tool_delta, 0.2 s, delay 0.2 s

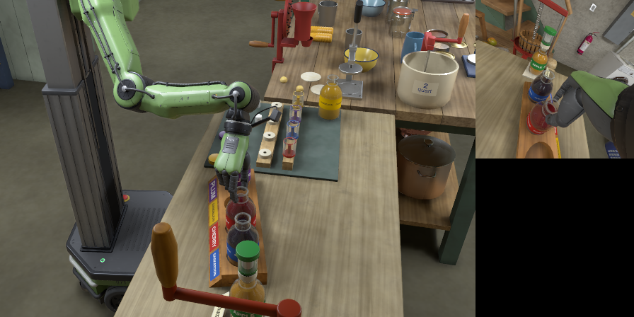R 0 783 935, 11 99 -5, -41 0 -91, 21, tips 15 22 125, 15 71 126, 7 45 63, -10 43 56. Base. Camera 941, 0 59 81, 100 1 0

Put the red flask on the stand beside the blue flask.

R504488471500500498512t500491500i501508500m500499505r500499505 B500500500
